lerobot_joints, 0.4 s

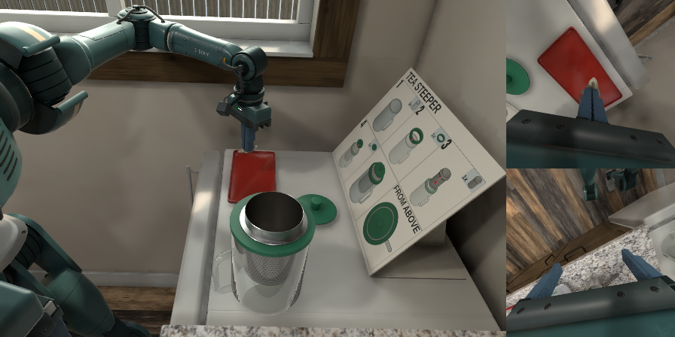R joints 114 51 -92 118 -69 98 -112, 371 -190 250, 0 0 -100, 0 100 0, 110. L joints 106 91 -110 105 -91 85 -112, 360 485 92, 1 -1 -100, -81 58 -1, 1. Torso joints 401. Base. Camera 570 -236 592, -21 77 -61, 96 29 4
{"right_j1.pos": 113.8, "right_j2.pos": 51.2, "right_j3.pos": -91.8, "right_j4.pos": 118.0, "right_j5.pos": -68.8, "right_j6.pos": 97.7, "right_j7.pos": -112.0, "right_grip.pos": 100, "left_j1.pos": 105.9, "left_j2.pos": 91.3, "left_j3.pos": -110.3, "left_j4.pos": 105.1, "left_j5.pos": -91.1, "left_j6.pos": 85.3, "left_j7.pos": -111.6, "left_grip.pos": 1, "t1.pos": 401.1, "forward.pos": 0.0, "left.pos": 0.0, "turn_left.pos": 0.0}

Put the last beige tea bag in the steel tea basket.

{"right_j1.pos": 113.9, "right_j2.pos": 51.2, "right_j3.pos": -91.7, "right_j4.pos": 118.0, "right_j5.pos": -68.8, "right_j6.pos": 97.7, "right_j7.pos": -112.0, "right_grip.pos": 100, "left_j1.pos": 114.7, "left_j2.pos": 79.3, "left_j3.pos": -112.6, "left_j4.pos": 108.9, "left_j5.pos": -84.8, "left_j6.pos": 89.5, "left_j7.pos": -96.9, "left_grip.pos": 0, "t1.pos": 400.7, "forward.pos": -0.2, "left.pos": -0.1, "turn_left.pos": 0.0}
